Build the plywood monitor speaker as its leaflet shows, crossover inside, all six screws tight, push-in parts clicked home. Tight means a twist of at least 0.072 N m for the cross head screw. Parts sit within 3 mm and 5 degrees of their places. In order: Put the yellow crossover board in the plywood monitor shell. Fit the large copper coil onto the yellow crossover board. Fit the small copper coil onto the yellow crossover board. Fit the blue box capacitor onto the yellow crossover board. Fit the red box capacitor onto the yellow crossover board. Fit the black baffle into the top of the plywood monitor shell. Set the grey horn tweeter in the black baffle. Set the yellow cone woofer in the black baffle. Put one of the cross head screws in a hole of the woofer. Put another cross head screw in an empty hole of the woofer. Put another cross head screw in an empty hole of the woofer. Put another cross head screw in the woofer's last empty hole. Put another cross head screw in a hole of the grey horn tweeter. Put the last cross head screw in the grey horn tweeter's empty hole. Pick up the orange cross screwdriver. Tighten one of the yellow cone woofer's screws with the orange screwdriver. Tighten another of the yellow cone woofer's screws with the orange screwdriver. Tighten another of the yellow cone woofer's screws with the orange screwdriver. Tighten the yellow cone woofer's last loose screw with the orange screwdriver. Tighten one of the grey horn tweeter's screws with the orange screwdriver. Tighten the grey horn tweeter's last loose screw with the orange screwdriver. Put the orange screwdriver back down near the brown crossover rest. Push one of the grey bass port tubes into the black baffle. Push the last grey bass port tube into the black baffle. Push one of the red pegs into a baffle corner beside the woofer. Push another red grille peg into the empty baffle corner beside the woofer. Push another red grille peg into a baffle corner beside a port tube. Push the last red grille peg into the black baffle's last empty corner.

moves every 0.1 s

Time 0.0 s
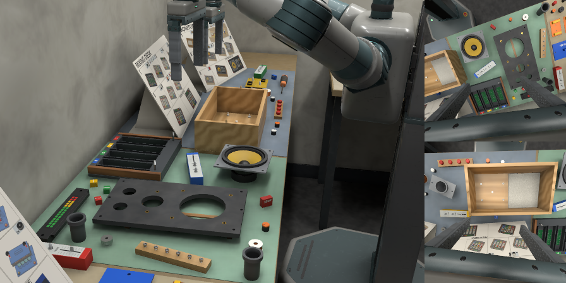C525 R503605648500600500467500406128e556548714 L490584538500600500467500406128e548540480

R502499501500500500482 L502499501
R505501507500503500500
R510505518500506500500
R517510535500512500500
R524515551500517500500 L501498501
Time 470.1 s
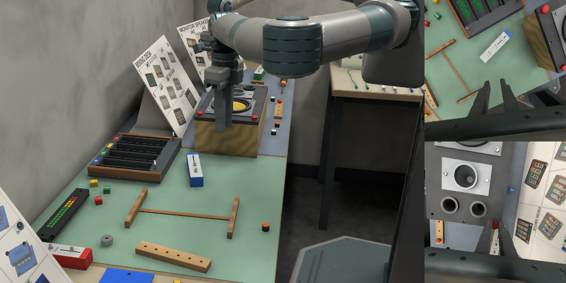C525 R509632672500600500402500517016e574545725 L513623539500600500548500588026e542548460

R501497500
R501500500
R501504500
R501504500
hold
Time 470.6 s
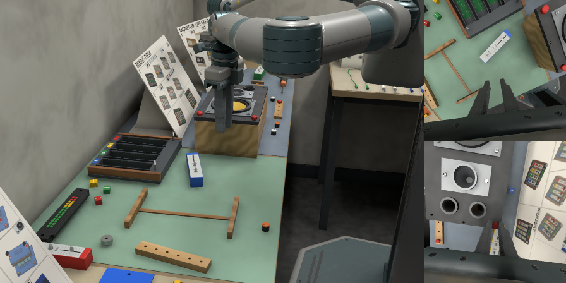C525 R509632672500600500401500517016e574545725 L513623539500600500548500588026e543548460

hold
hold
R502505501
R502509501
R502513501
R502515501
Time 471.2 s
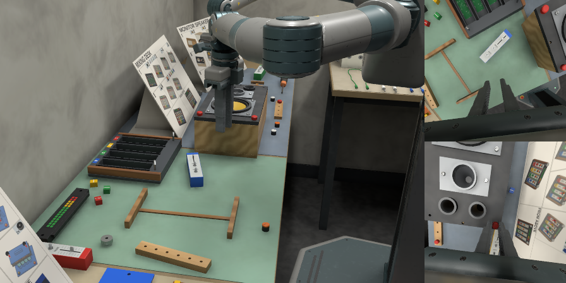C525 R509633672499600500402499517016e574546725 L513623539500600500548500588026e542548460

hold
hold
R502510501
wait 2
R502503501
R502498501
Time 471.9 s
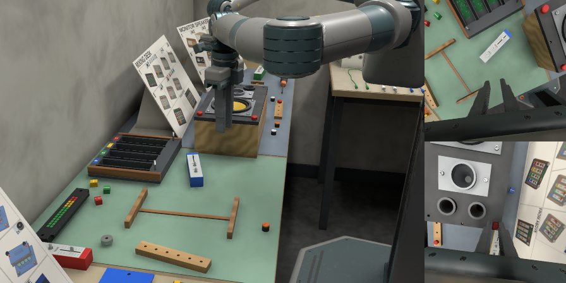C525 R509634672499600500402499517016e573547725 L513623539500600500548500588026e542548460

R502496501
hold
hold
R502496501500500500510
hold
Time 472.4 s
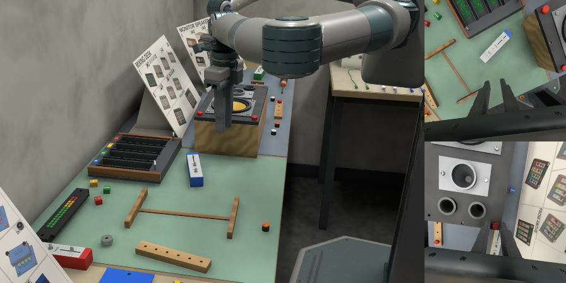C525 R509634672500600500401500517025e574547725 L513623539500600500548500588026e543548460

R501497500
hold
R501499500
R502490501
R505481502
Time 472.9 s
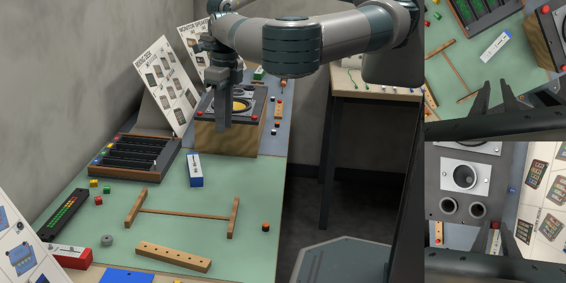C525 R509632672500600500401500517026e574546725 L513623539501600500548500588026e543548460

R520480508
R537487515500499500500e525489523
R553498522e538492533
R562505526500499500506e544499536
R566511528e549505537
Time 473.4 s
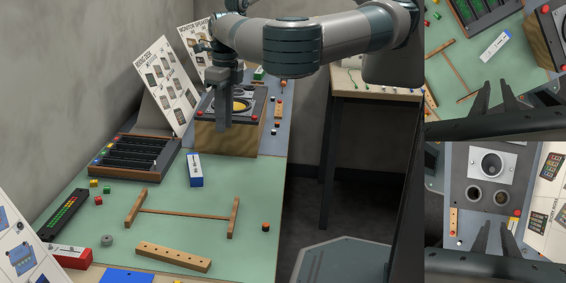C525 R524629679499600500401499516026e585542736 L513623539501600500548500588026e543548460

R567514527e551508535
R567517527e554510533
R566519526499499499500e554511529
R565521527
R564524526500499499500
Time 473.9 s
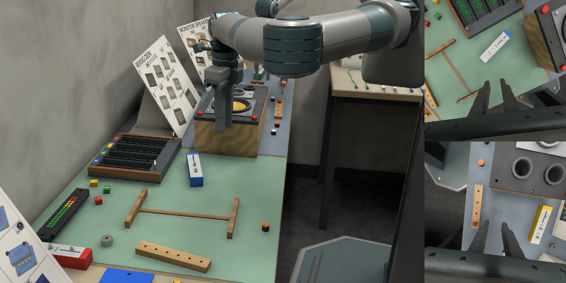C525 R552636691499600500401499515032e609546751 L513623539500600500548500588026e543548460

R558528524
R550530520
R535529514
R521525508
R510516503
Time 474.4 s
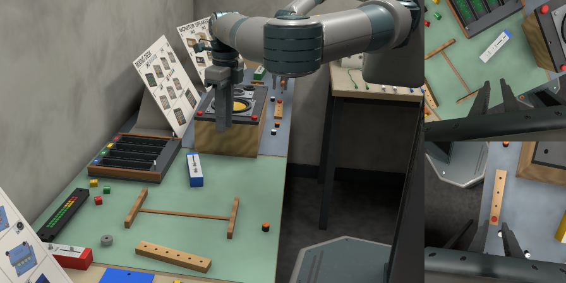C525 R571649700500600500401500515032e627553758 L513623540500600500548500588026e542548460

hold
hold
hold
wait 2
R500499499
hold
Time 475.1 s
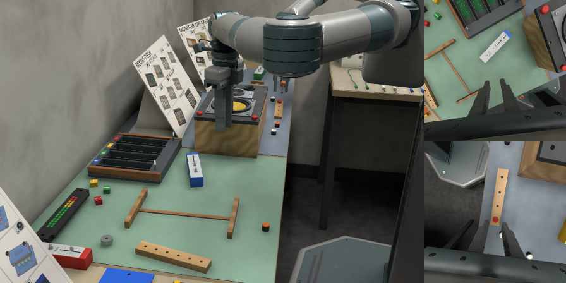C525 R572650700500600500401500515032e627554758 L513623540500600500548500588026e542548460

hold
hold
R501509500
R500518500500499500500
R501525500e492510498
R500525500e492510498
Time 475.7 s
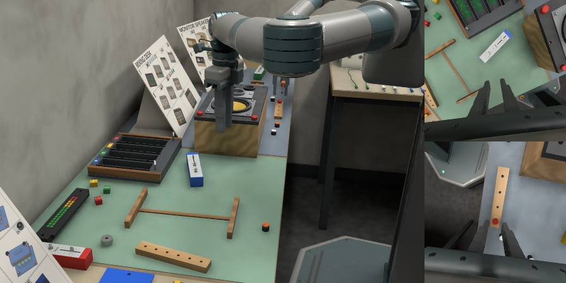C525 R572655700500600500401500514032e626557757 L513623540500600500548500588026e542548460

R501522500e493508498
R501517499e494508498
R501510500
hold
hold
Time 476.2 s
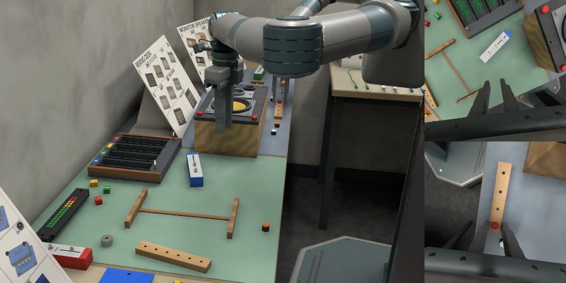C525 R571662700500600500401500514032e624559756 L513623540500600500548500588026e542548460

R501500500500500500468
hold
hold
R501499499
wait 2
R501499500
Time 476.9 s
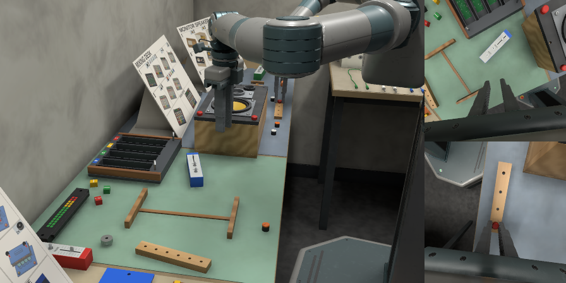C525 R572662700500600500401500514016e624559756 L513623540500600500548500588026e542548460

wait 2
R501489500
R501476500
R500459499
R499447497
R496436492500500500500e502469501
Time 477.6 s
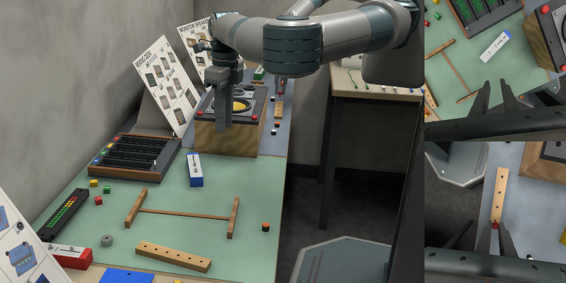C525 R571651700500600500401500514016e627554757 L513623540500600500548500588026e542548460

R493431486e492465497
R485433475500501500500e476464492
R478442462e457468485
R470460449500501499500e438473477
R465479441500501499500
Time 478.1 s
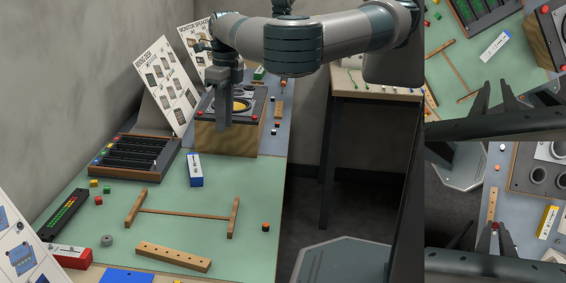C525 R564625688499600501401499515016e615540753 L513623540500600500548500588026e542548460

R463497439
R466507442499502500500
R475516457
R486519473
R495515488
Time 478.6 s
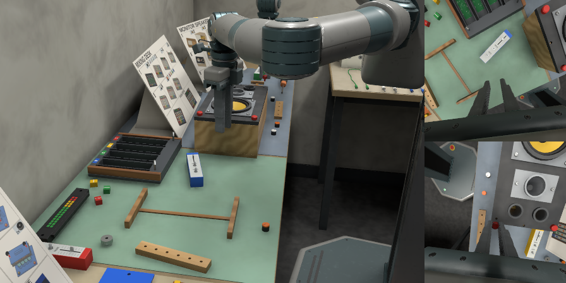C525 R552628666501600501401501517016e589541739 L513623539501600500548500588026e542548460

R499508497
hold
hold
R501500500
hold
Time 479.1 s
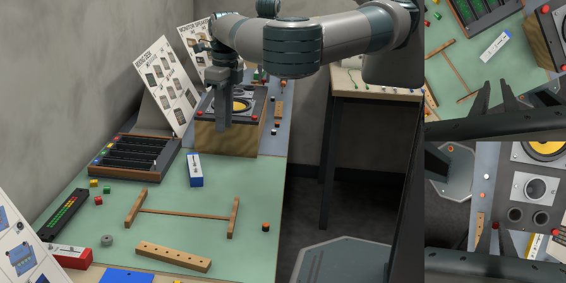C525 R551630664500600500401500517016e588542738 L513623539500600500548500588026e543548460

hold
hold
R502500501
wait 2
R502500500
R502502500e498498498
R502505500
R501508500
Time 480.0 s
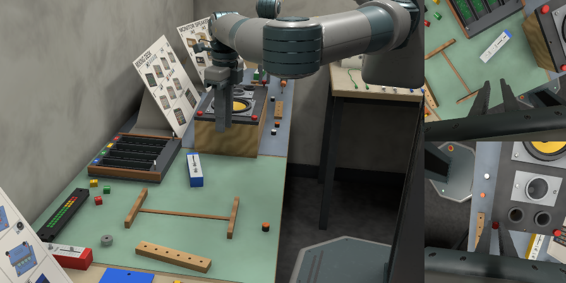C525 R551631664500600500401500517016e588542738 L513623539500600500548500588026e543548460

R501507500
hold
hold
hold
R502505500
R502509500
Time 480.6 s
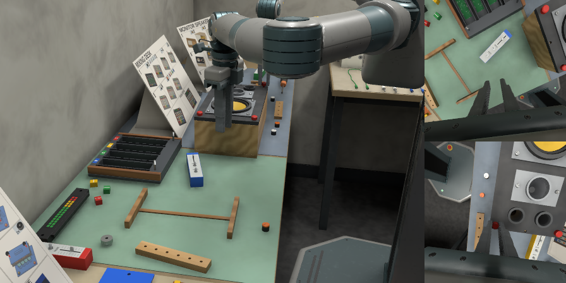C525 R551633665500600500401500517016e588543738 L513623539500600500548500588026e542548460

R502513500
R502515500
hold
R502510500
hold
hold
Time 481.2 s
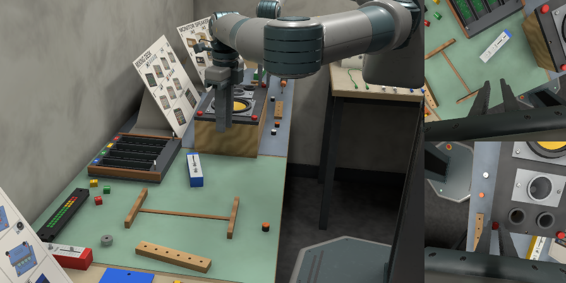C525 R551635665500600500401500517016e588545738 L514623539500600500548500588026e542548460

R502504500
R502498500
R502497500
hold
hold
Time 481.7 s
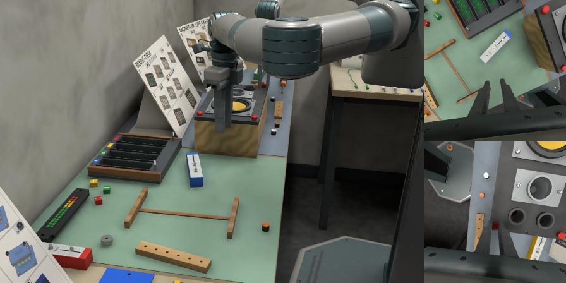C525 R551635665500600500401500517016e588545738 L513623539501600500548500588026e542548460

hold
hold
hold
R501497500500500500510
hold
hold
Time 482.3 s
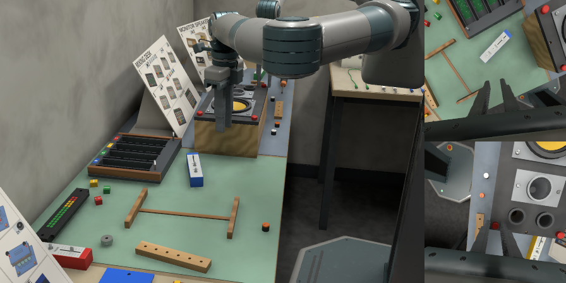C525 R551634664500600500401500517026e588544738 L513623539500600500548500588026e543548460

hold
R501497501
R502487501
R505474503
R513459508
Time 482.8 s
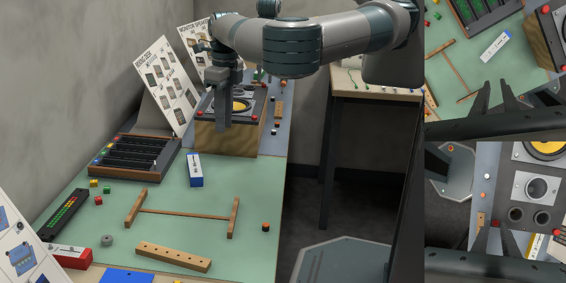C525 R552629665500600500401500517026e589542738 L513623539501600500548500588026e543548460

R523450515e529470515
R531445521e540465519
R534447523500500500524
R531457521
R524469516
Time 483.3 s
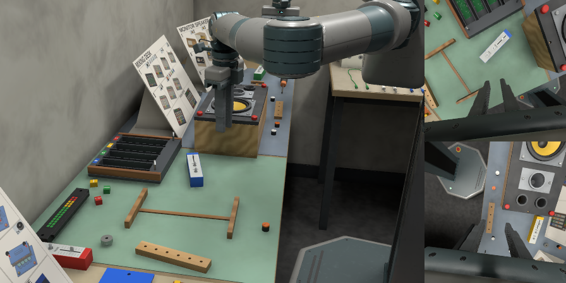C525 R564607674499600500401499517050e604529746 L514623539500600500548500588026e543548460

R514483510
hold
hold
hold
hold
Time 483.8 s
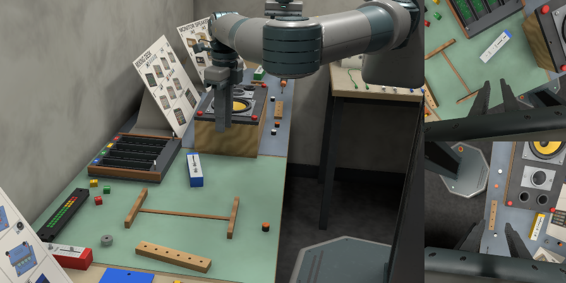C525 R566605675500600500401500517050e609528748 L513623539501600500548500588026e542548460

hold
hold
hold
hold
hold
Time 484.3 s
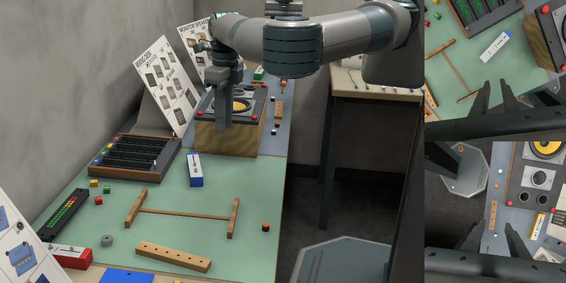C525 R566605675500600500401500517050e609528748 L513623539500600500548500588026e542548460

hold
hold
hold
hold
hold
